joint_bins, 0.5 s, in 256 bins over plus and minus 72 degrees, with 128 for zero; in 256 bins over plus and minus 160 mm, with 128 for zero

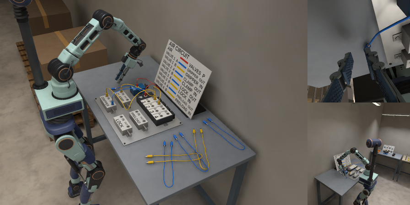R joints -12 49 2 89 11 74 16, 416 154 59, -55 9 -83, -15 -99 0, 28. Torso joints 413. Base. Camera -188 -1448 1161, 38 70 -61, 88 -48 1

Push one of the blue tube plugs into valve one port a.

138 124 126 149 145 110 136 52 128 128 128 128
